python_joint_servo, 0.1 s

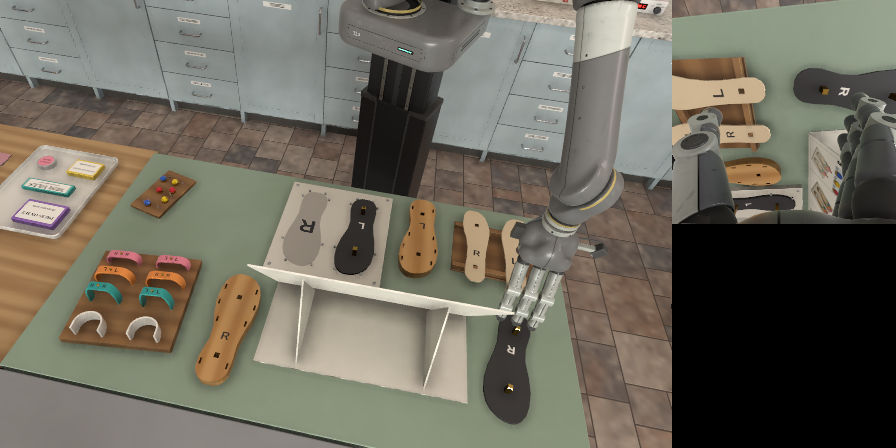R joints -76 64 -25 86 25 45 9, 367 520 98, 0 -1 -100, 97 25 -1, 152, tips 0 -92 176, 30 91 178, 0 91 178, -30 90 178. Torso joints 958. Base. Camera 1043 448 847, -58 -33 -75, -54 84 6
arm.servo_j([-1.335, 1.110, -0.428, 1.504, 0.430, 0.788, 0.153])
arm.gripper.move(0.152)
arm.move_thumb(0.000, -0.092, 0.176)
arm.move_index(0.030, 0.091, 0.178)
arm.move_middle(0.000, 0.091, 0.178)
arm.move_ring(-0.030, 0.090, 0.178)
torso.move(0.958)
base.move(0.000, 0.000, 0.000)

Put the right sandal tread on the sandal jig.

arm.servo_j([-1.332, 1.208, -0.458, 1.281, 0.372, 0.922, 0.225])
arm.move_index(0.030, 0.090, 0.178)
